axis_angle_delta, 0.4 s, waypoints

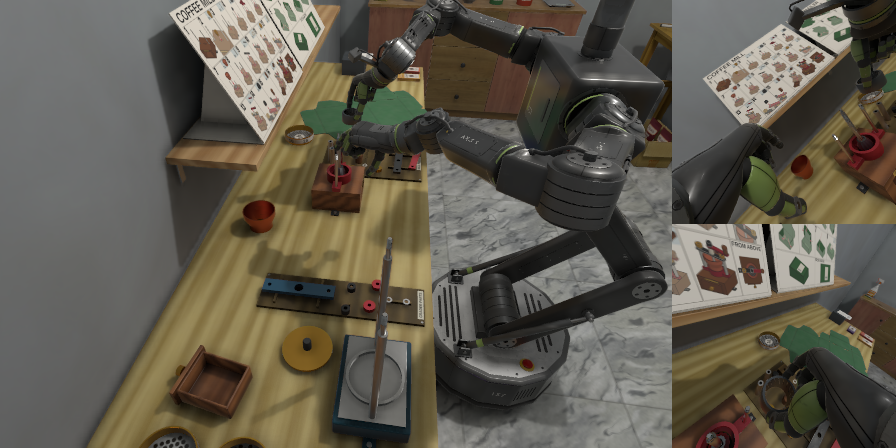R 557 -97 236, 29 12 -95, 41 -91 1, 33, tips 16 14 124, 15 78 125, 7 45 62, -10 43 56, -22 41 51. L 524 178 254, 42 -18 -89, -82 34 -46, 54, tips 15 0 125, 15 -94 125, 6 -44 74, -10 -40 66, -22 -39 60. Base. Camera 451 978 760, 11 -74 -66, -99 -14 0

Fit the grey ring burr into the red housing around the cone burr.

right position: 2.0 8.0 4.3; rotation: 0.14 -0.99 0.05 0.1; gripper: 1.7; thumb: 0.2 2.2 -0.4; index: 0.2 -2.0 -0.4; middle: 0.0 -0.1 0.1; ring: 0.1 -0.1 0.0; little: 0.0 0.0 0.0
left position: -1.3 3.6 -3.4; rotation: -0.18 -0.36 -0.91 6.0; gripper: 5.4; thumb: 0.0 -0.1 0.0; index: 0.1 -0.1 0.0; middle: 0.0 0.0 0.0; ring: 0.0 0.0 0.0; little: 0.0 0.0 0.0
base: 0.1 0.0 0.0
